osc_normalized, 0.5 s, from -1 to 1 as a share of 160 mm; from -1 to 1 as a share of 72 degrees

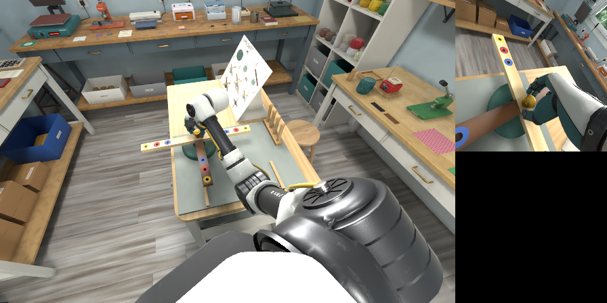R 566 -274 108, 0 -1 -100, 95 30 -1, 36, tips 15 21 125, 24 72 125, 7 72 125, -10 41 66, -22 40 59. Base. Head -37 52. Camera 52 -50 668, 49 -37 -79, -60 -80 0

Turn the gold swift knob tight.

[0.002, -0.001, 0.002, 0.003, 0.001, 0.739, 0.25, 0.000, 0.000, 0.000, 0.000, 0.000, 0.000, 0.000, 0.000, 0.000, 0.000, 0.000, 0.000, 0.000, 0.000, 0.000, 0.000, 0.000, 0.000, 0.000, 0.000]
